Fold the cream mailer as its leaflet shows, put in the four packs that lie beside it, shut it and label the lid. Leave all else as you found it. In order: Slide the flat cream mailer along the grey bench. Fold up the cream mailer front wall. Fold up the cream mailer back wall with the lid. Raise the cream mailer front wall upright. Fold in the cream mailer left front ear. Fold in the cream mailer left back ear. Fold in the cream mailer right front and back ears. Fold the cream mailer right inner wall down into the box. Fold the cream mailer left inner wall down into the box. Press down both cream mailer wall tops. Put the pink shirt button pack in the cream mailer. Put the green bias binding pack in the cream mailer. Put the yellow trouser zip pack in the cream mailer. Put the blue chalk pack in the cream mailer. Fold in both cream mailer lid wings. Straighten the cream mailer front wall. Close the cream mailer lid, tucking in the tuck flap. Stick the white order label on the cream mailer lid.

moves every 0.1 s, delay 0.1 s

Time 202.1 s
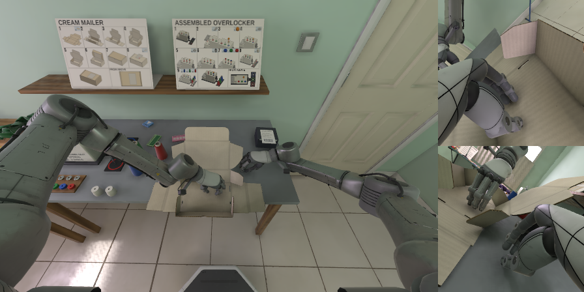C546 R533667367454589501411454503008t517539634i525563635m506562635r489563631e616603299 L493669338500599510400500501027t515471634i524430635m506427634r489425631e404561327 E500546

L469497492500497499500t499504501i501496501m500499501
L465499491i501496501
R499500495 L472504493500498500500
R499500490 L486512497
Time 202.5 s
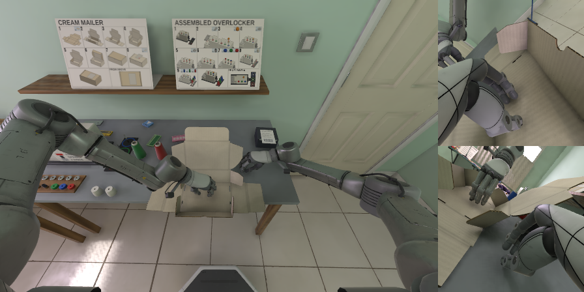C546 R534666367454589501411454503008t517539634i525563635m506562635r489563631e617603298 L480668335501599510400501498031t515473634i525426636m506426635r489425631e391561321 E500546

R500500486 L497513499
R500500485 L499511500i500499500
R497501479
R494500468 L498511500t500499500
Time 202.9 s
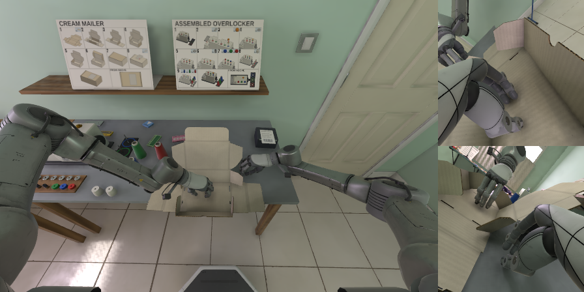C546 R533667362454589502411454503008t517539634i525563635m506562635r489563631e619603296 L479670336500599510400501498032t514474634i525427635m506426635r489425631e390562321 E500546

R492498459 Li500498501
R492498456
R486498463 Lt500499500
R474499475e499507495 Lt500498500i500497502
